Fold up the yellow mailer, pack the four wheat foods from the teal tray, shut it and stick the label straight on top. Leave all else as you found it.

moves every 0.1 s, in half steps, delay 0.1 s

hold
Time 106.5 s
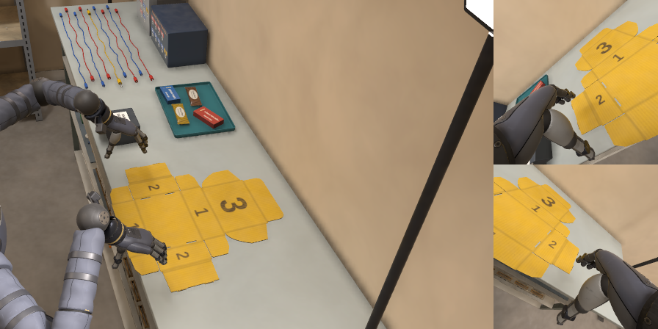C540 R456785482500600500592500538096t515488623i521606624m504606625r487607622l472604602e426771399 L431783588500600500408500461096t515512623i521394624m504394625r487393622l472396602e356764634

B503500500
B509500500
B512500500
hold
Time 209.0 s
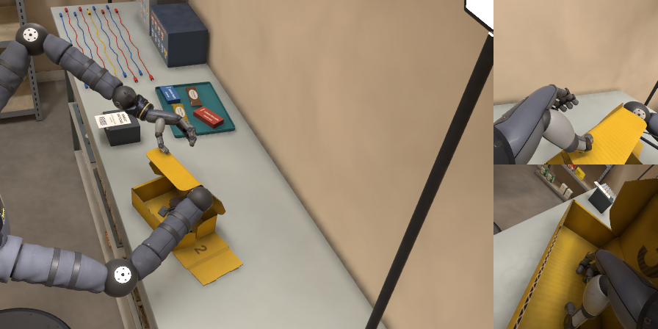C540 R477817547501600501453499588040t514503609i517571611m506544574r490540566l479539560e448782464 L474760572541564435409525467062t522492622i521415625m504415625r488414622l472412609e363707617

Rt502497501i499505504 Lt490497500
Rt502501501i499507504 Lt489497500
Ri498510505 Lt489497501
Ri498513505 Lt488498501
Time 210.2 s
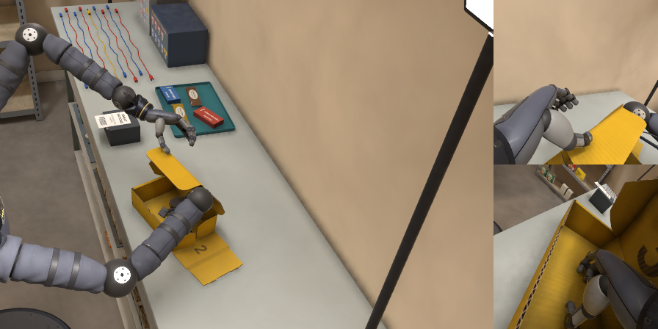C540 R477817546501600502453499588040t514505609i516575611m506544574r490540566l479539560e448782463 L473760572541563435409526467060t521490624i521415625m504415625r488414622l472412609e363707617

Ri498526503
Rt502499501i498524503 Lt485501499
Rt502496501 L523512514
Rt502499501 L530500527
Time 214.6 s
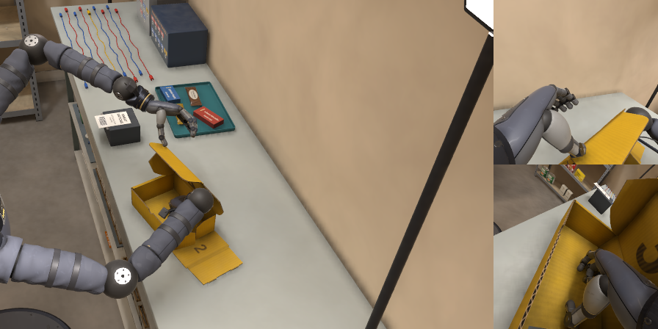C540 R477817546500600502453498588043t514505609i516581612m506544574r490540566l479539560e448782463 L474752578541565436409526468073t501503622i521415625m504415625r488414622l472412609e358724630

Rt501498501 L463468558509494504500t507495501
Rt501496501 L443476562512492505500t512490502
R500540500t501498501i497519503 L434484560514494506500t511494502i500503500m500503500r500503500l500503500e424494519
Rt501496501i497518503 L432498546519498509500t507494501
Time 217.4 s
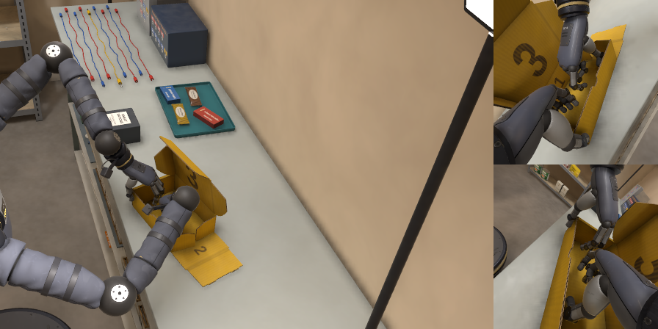C540 R469809538500600500460500592036t516512612i515582613m506544575r490540566l479539560e448783451 L448804558500600500400500505057t515489624i521418625m504418625r488417622l472415609e377719614

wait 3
R498500499 L498498499
L495496497
L493494496
hold
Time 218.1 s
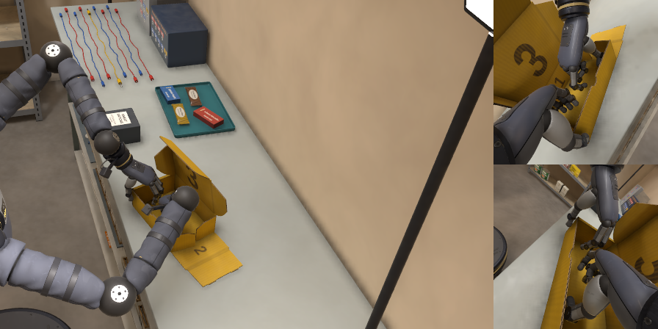C540 R469809538500600500460500592036t516512612i515582613m506544575r490540566l479539560e447783450 L448804558500600500400500505057t515489624i521418625m504418625r488417622l472415609e377719614

hold
hold
Le502516508
Le501544525
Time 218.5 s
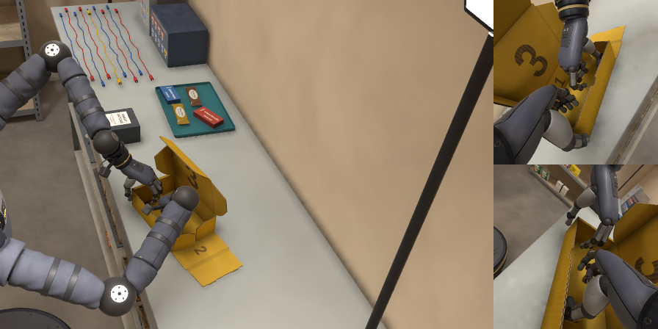C540 R469809538500600500460500592036t516512612i515582613m506544575r490540566l479539560e447783450 L447803557500600500400500505057t515489624i521418625m504418625r488417622l472415609e377719615

R500500500 L500500500e500566535
Le500576535
Le500574529
Le500576523
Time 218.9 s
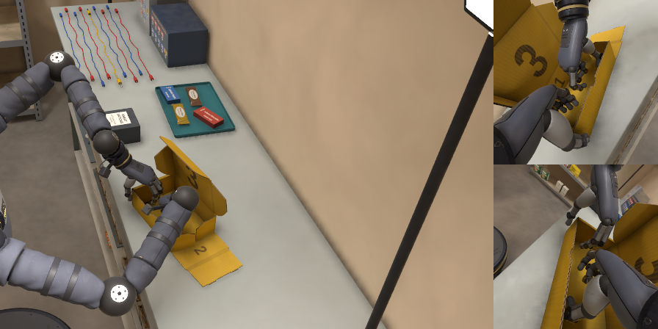C540 R469809538500600500460500592036t516512612i515582613m506544575r490540566l479539560e447782450 L447803557500600500400500504057t515489624i521418625m504418625r488417622l472415609e377734622

Le499574519
L500502500e498572515
Le500572508
Le501564504
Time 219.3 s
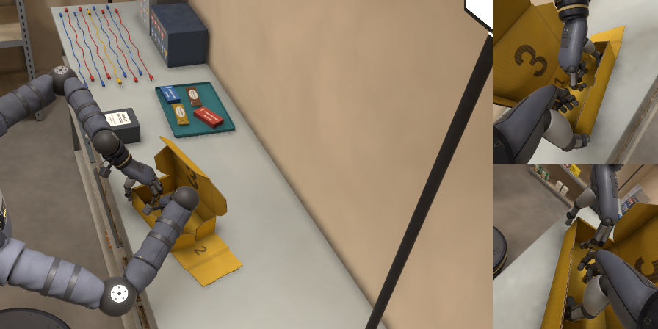C540 R469809538500600500460500592036t516512612i515582613m506544575r490540566l479539560e447783450 L447803557500600500400500505057t515489624i521418625m504418625r488417622l472415609e377746625

hold
hold
hold
hold
R493498491500504500500 L504500499500504500500
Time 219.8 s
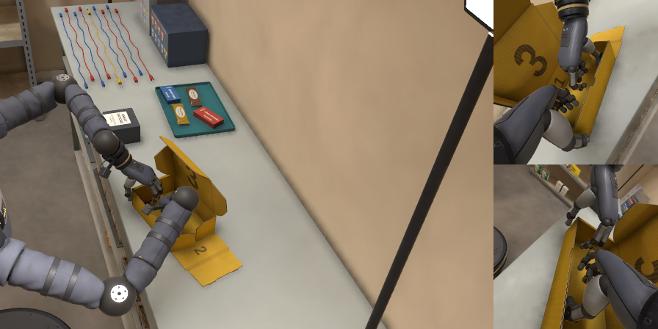C540 R469809538500600500460500592036t516512612i515582613m506544575r490540566l479539560e447783450 L447804557500600500400500504057t515489624i521418625m504418625r488417622l472415609e377754626

R487496483500508500500 L506498498500506500500
R482496482500512500500 L504498501499510498500
R482498488501514502500 L501498504499514498500
R480500495501516502500 L496500509500516500500
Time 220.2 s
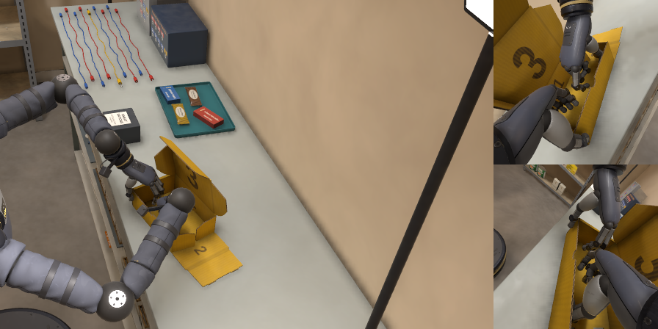C540 R467809535500600500466500594036t515512612i515582613m506544575r490540566l479539560e446784445 L448803557500600500401500510057t515489624i521418625m504418625r488417622l472415609e376754626

R481500497500520500500 L494500510500520500500
R479500498500520500500 L496500509500520500500
R481500497500518500500t500499500 L498500507500518500500
R485500498500516500500 L497500505500516500500
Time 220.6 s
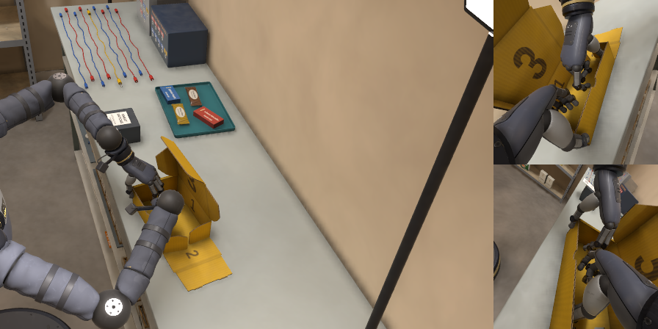C540 R463809535500600500478500597036t515512612i515582613m506544575r490540566l479539560e445785441 L448803559500600500403500522057t515489624i521418625m504418625r488417622l472415609e373754628

R487500499500512500500 L497500505500512500500
R491500498500508500500 L499500502500508500500
R496500499
L500500500
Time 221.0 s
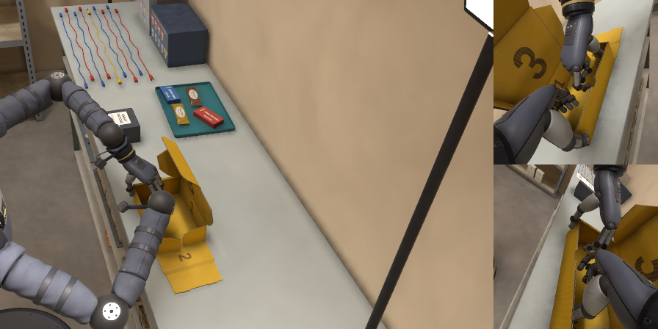C540 R460809534500600500487500599037t515511612i515582613m506544575r490540566l479539560e445786439 L447803560500600500405500532057t515489624i521418625m504418625r488417622l472415609e371754629

hold
hold
R509486502500498500500
R521468502500496500500 L498498499
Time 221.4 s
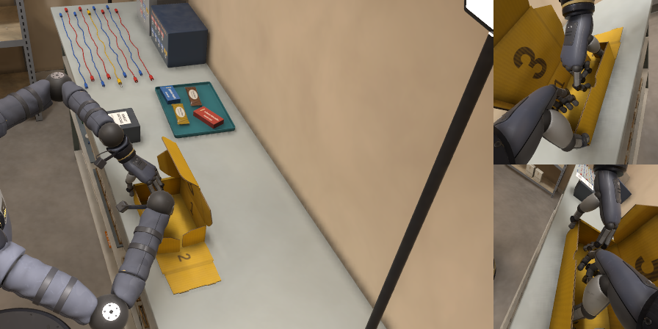C540 R461808534500600500487500599037t515511612i515582613m506544575r490540566l479539560e445785440 L447803560500600500405500532057t515489624i521418625m504418625r488417622l472415609e371754629

R527446501 L495484495500498500500
R526436497502498499500 L493464490500496500500
R524442481510492499500 L502444485
R525458462517486501500 L518436482
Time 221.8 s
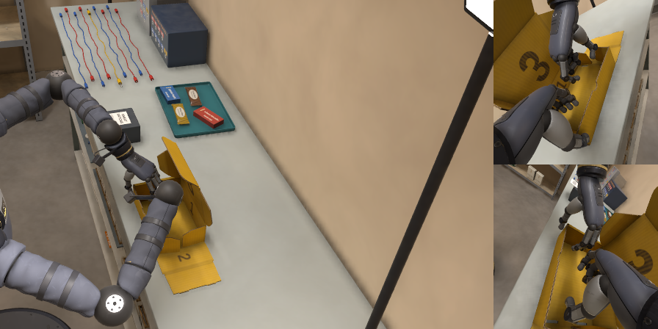C540 R466796533500600503483497598037t515511612i515582613m506544575r490540566l479539560e447780441 L447797559500600500405500530057t515489624i521418625m504418625r488417622l472415609e372751629

R528476446524482504500 L548468480e539476470
R529486440530478504500 L574510481
R529494440530476504500 L567550487
R526496445530478502500e480516460 L544572494
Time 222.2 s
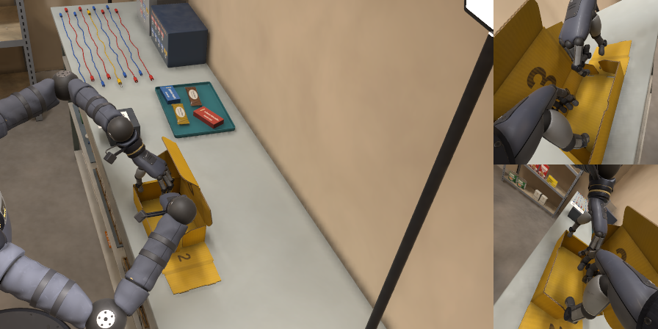C540 R472792522496597523469477592037t515511612i515582613m506544575r490540566l479539560e444783431 L459796555500600500405500530057t515489624i521417625m504418625r488417622l472415609e381751622

R515504458532482503500e478522467 L518580497
R504514472533486505500 L504574499
R495528483535490507500 L498560501
R490536493535494507500 L500544500
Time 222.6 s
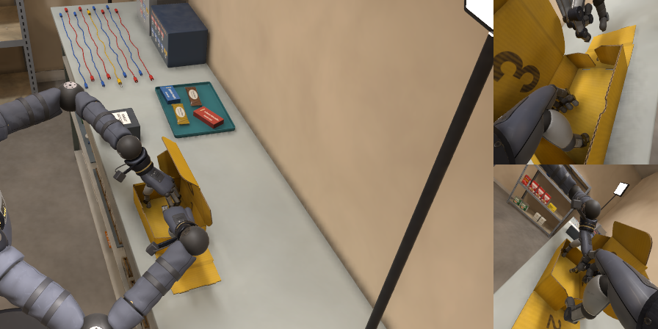C540 R473794516489588545460454580037t515511612i515582613m506544575r490540566l479539560e438790426 L461812554500600500405500530057t515489624i521417625m504418625r488417622l472415609e383759620

R489536499531498506500 L500532500
R490528501526498505500 L498528501
R494518502516498504500 L497530503m500500501
Lt501498501
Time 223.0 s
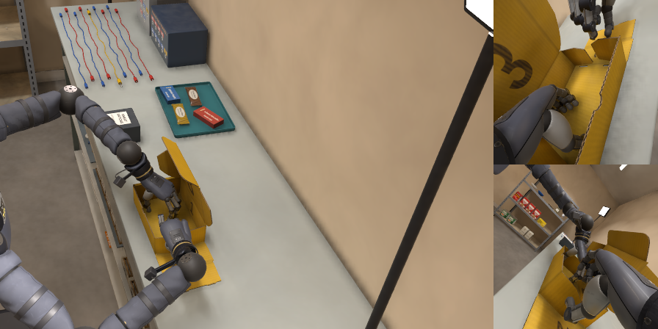C540 R471799516486578561461439569037t515511612i515582613m506544575r490540566l479539560e433797424 L462814554501600500405501530058t514490624i521417625m504418625r488417622l472415609e383760620

Lt501497501i500500501
Lt502497501
Lt502496501
R504502501 Lm500499501
hold
R507504502
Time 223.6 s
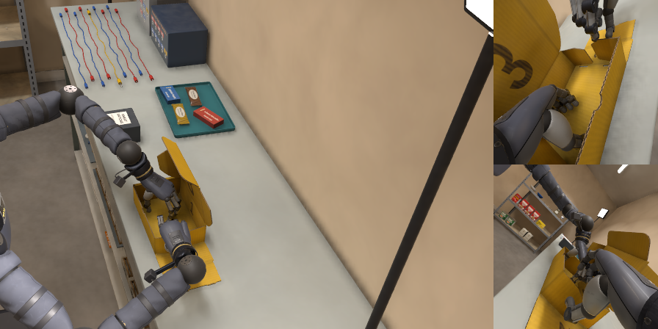C540 R470800516486578561461439569037t515511612i515582613m506544575r490540566l479539560e432798424 L462813554501600500405501530057t514490624i521418626m504418625r488417622l472415609e383760620

hold
R507502502 Lt503496500
Lt503495500
Lm500499500
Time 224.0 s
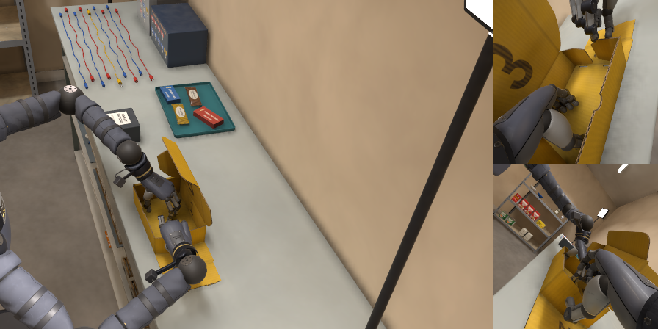C540 R471800516486578561461439569037t515511612i515582613m506544575r490540566l479539560e433798425 L462813554501600500405501530057t514490624i521418626m504418625r488417622l472415609e383760620

R505502511 Li500500499
R510502528
R509502545
R500502558 Lt503495501
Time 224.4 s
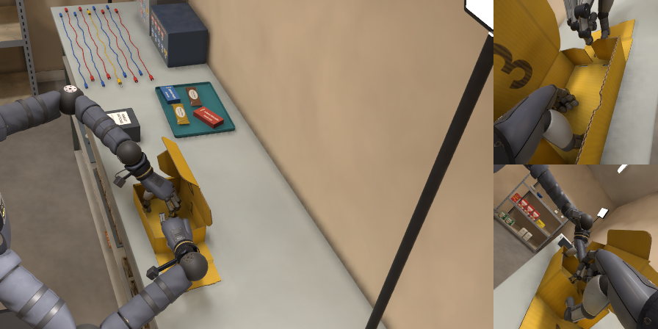C540 R472800521485578561461439569037t515511612i515582613m506544575r490540566l479539560e434798429 L461814554500600500405500530057t514490624i521418625m504417625r488417622l472415609e383760620

R496500545 L499530502
R504500505 Lt504494501i500500501m500500501
R515504467496502499500
R530508446485502498500e505474467 Lt504494500
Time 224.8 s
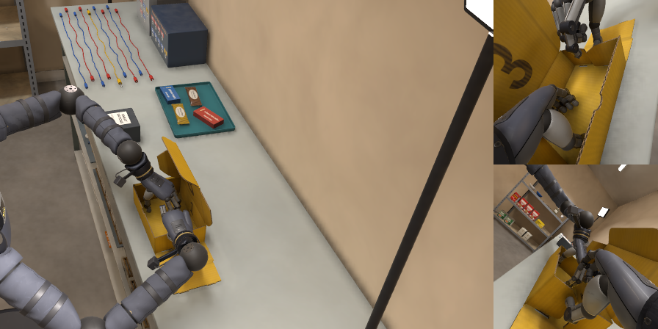C540 R472800524486579560461440570037t515511612i515582613m506544575r490540566l479539560e435798431 L462813554500600500405500530057t514489625i521418625m504417625r488417622l472415609e383760620

R541508439476502496500e515460471
R548508436468502497500
R550514436463504496500
R551520438461504494500
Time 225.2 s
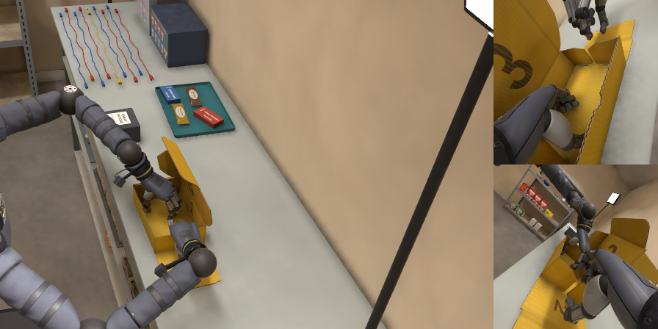C540 R481802509490590542461457582037t515511612i515582613m506544575r490540566l479539560e439790426 L461813554501600500405501530057t514489624i521418626m504417625r488417622l472415609e383760620

R552530440463502494500 Lt504493500
R551542444463502494500
R547546451465502493500
R537538461471500494500 Li500500499
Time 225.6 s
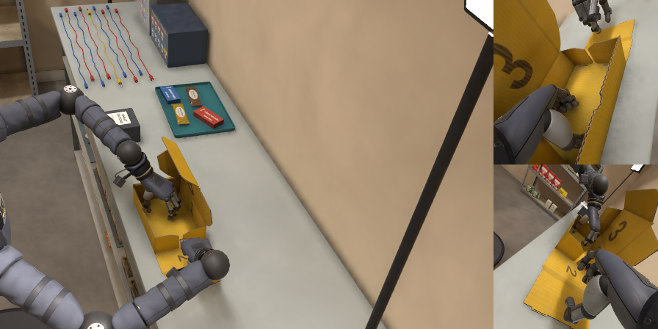C540 R489808497494598520461479590037t515511612i515582613m506544575r490540566l479539560e441784427 L461813554501600500405501530057t514489624i521418626m504417625r488417622l472415609e383760620

R526532476480500495500 Lt505493500
R512534492
R505530503 Lt505492500
R502522506 Li500500501
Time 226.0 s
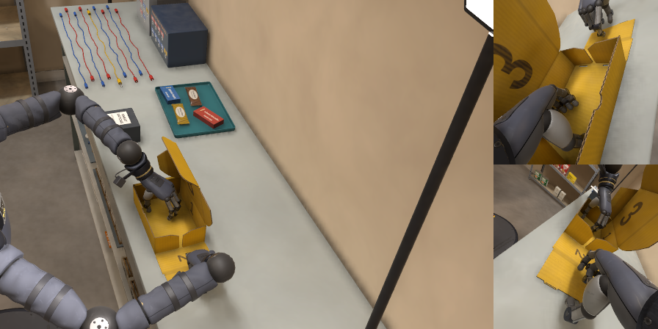C540 R493816492496600508461491592037t515511612i515582613m506544575r490540566l479539560e442783428 L461814554500600500405500530057t515489624i521418625m504417625r488417622l472415609e383760620

R502512508
R499510513
R496508516 Lm500501501
R495508518t500501501
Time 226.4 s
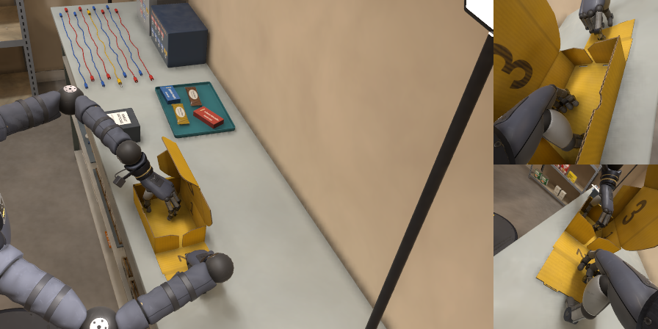C540 R492816494497600508461491592037t515511612i515582613m506544575r490540566l479539560e442784429 L461814554501600500405501531057t515489624i521418626m504417625r488417622l472415609e383760620

R497508518 Lt505492500
R497506513
R499500511 Lt505491500
R500492508t500504500
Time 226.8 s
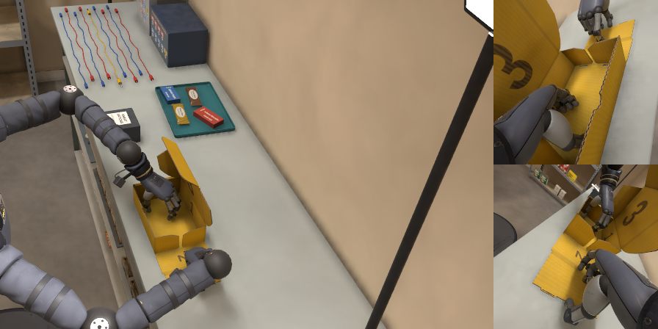C540 R492816495497600507461492592040t515508613i515582613m506544575r490540566l479539560e443784429 L462813554501600500405501531057t515490624i521418626m504418625r488417622l472415609e383760620

R502482508t500505499e504488499
R500474508 Li500499500
R497468513t500506498 Lt506490500
R495466520t499506498 Li500499499
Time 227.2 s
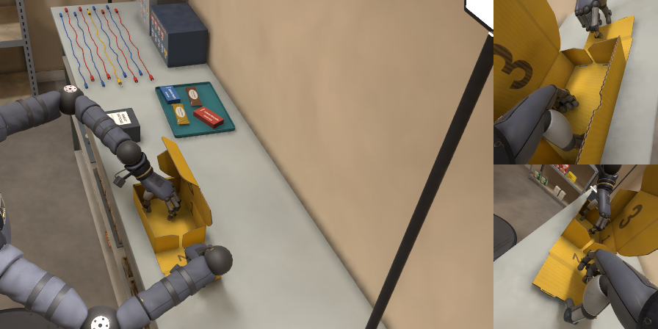C540 R492812496497600508461492592039t515509614i515582613m506544575r490540566l479539560e443782429 L462813554501600500405501530057t515490624i521418626m504418625r488417622l472415609e383760620

R493466527t500507498
R492470529 Lt506489500
R490478530t500507497
R492486529t500508497 Li500500501
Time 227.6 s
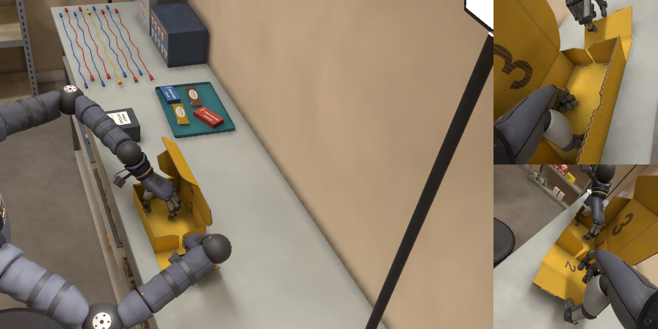C540 R490804499497600507461492592038t515510613i515582613m506544575r490540566l479539560e445779431 L462814554501600500405501531057t515490624i521418625m504418625r488417622l472415609e383760620

R494494524
R497502518 Lm499500500
Lt506489499
hold
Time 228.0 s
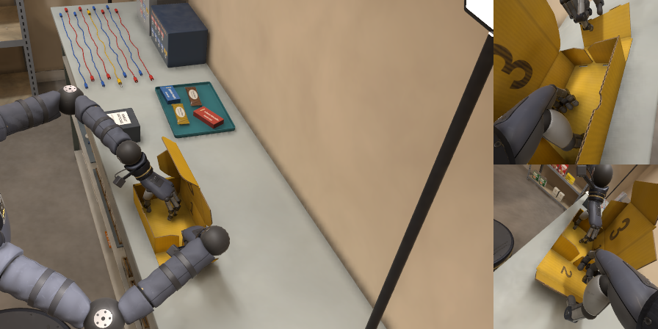C540 R489801501497600507461492592034t515514610i515582613m506544575r490540566l479539560e445778432 L461814554501600500405500531057t515489624i521417626m504417625r488417622l472415609e383760620

Rt500503501
R504514501 Li500501500
R512520484t500503502 Lm500501501
R517526470505498503500 Lt503494501
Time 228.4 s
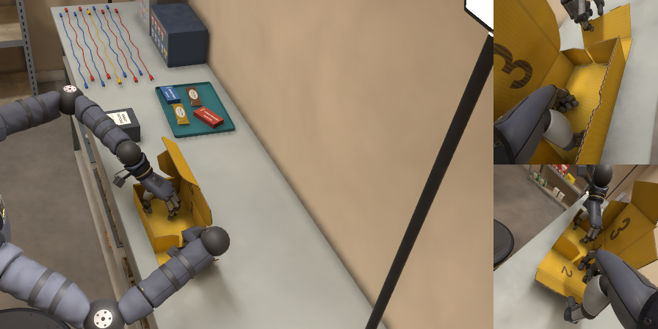C540 R490803500497600507461492592036t515512611i515582613m506544575r490540566l479539560e445779431 L461814554501600500405501530051t518484624i521417625m503418625r488417622l472415609e383760620

R517528464510498506500t500503501 Lt502496501
R513528465517500508500t500498500 Lt501498501
R507528473526500511500t500496500 Lt500499501m501500500
R501526483531500514500 Lt500500501
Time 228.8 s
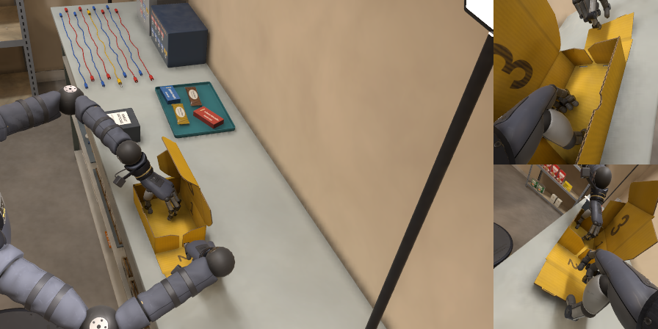C540 R491808493492598520461479590035t515513612i515582613m506544575r490540566l479539560e442783427 L462813554501600500405501530050t518483624i521418625m504418625r488417622l472415609e383760620

R499526488534500517500 Lt499501501
R495522497533500515500 Lt499502501
R487512512529500515500e486524496 Lt498504501
R484498523524500512500
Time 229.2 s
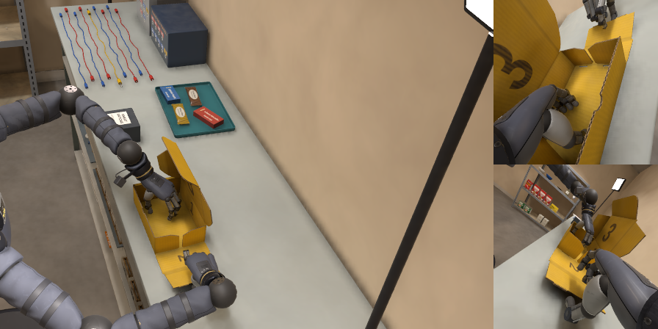C540 R489811493482589542465454581036t515511612i515582613m506544575r490540566l479539560e439789426 L462813554500600500405500530050t518484625i521418625m504418625r488417622l472415609e383760620

R485484527519500509500 Lt497505500
R489474526514500506500 Lt497506500i501499500
R493464521509500504500 Lt497507500
R494454523505500503500 Lt496507500m500499501
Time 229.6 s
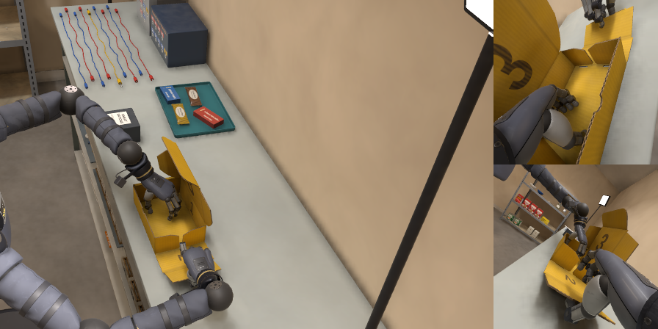C540 R486806498478583552467444576037t515511612i515582613m506544575r490540566l479539560e438791426 L462814554500600500405500530051t517485624i521419625m504419625r488417622l472415609e383760620

R492440529 Lt496508500m500498501
R486432539 Lt496508500i500498500
R481432549t500501500 Lt495509500
R477438558t500502500
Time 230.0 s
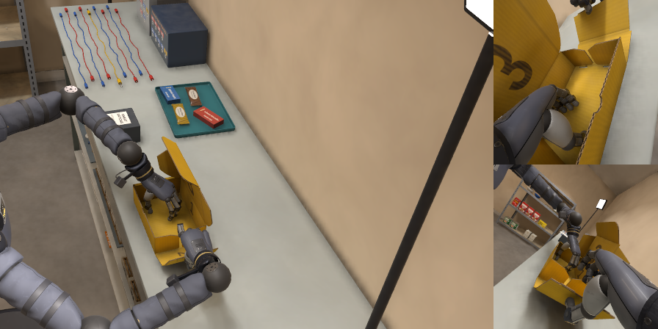C540 R482792506478582553467443575038t515510612i515582613m506544575r490540566l479539560e440788428 L462814553501600500405501530053t516486624i521418625m504419625r488417622l472415609e383760620

R473448568e514488521 Lt495510501m500497501
R471460575e513490525
R470472579e513494530 Lt495511500
R470480577t500504499 Li500501500
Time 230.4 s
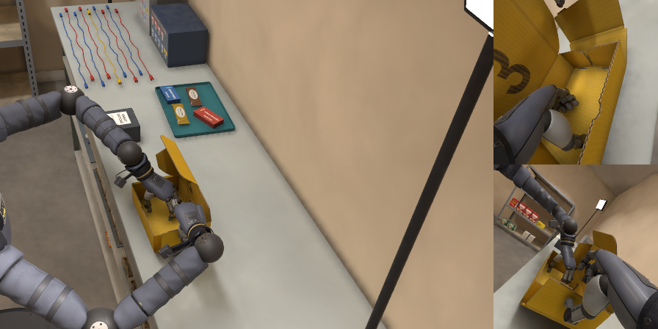C540 R476782520477582553467443575039t516509613i515582613m506544575r490540566l479539560e443786433 L462814554501600500405500530060t510494625i521418625m504419625r488417622l472415609e383760620

R475492565t499504499 Lt503499500i500502500m500499500
R489500534 Lt505489500i500506500m500502500
R506504498 Lt505481499i500510499m500504499
R520508467 Lt505482499
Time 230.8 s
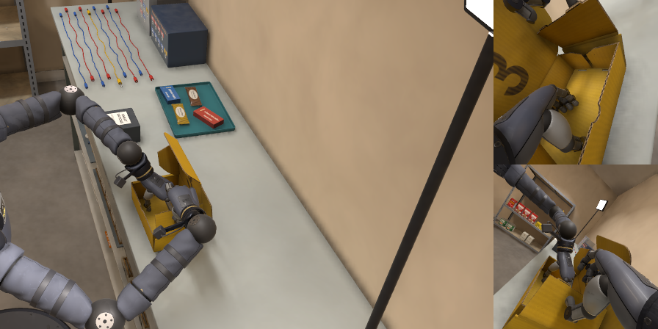C540 R473781528478582553467443575036t515512612i515582613m506544575r490540566l479539560e444787436 L462814554501600500405501530058t511493624i521418625m504420625r488417622l472415609e383760620

R530514444 Li500508500m500502500
R537524431 Lt504487500i500502501m500499501
R538536427 Lt504491500i500501500
R540538428 Lt503494500i500499500m500498500
